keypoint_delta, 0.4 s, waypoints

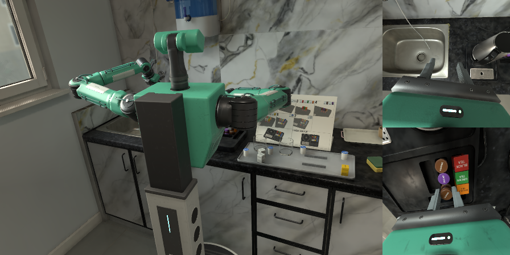R 180 725 1655, 0 100 0, 49 0 87, 29. L -259 460 1777, 24 81 53, 79 15 -59, 56. Base. Camera 804, -4 39 92, 99 10 0

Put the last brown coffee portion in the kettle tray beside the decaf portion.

R500522499502499505498499497 L500500500500500500500500500 B500500500
